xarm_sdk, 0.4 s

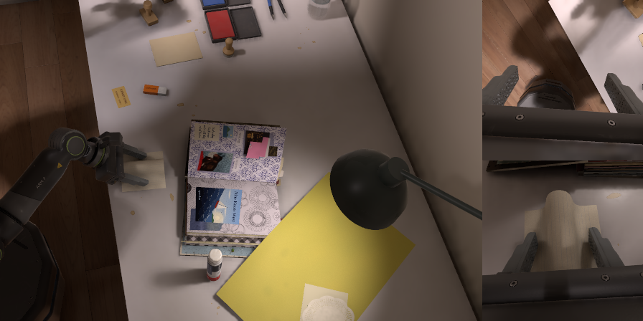R 401 -415 766, 46 -56 -69, -78 -63 0, 64. L 662 9 1000, 12 4 -99, 15 -99 -2, 110. Camera -114 -905 2083, 44 20 -87, 52 -85 7
right.set_servo_cartesian([401.2, -415.0, 766.3, -180.0, -46.1, -50.8])
right.set_gripper_position(497)
left.set_servo_cartesian([661.8, 9.5, 999.9, -178.8, -7.3, 8.6])
left.set_gripper_position(850)

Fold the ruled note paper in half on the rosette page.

right.set_servo_cartesian([401.2, -415.4, 774.7, -179.6, -45.8, -51.1])
right.set_gripper_position(404)
left.set_servo_cartesian([662.4, 9.1, 999.5, -178.8, -7.3, 8.6])
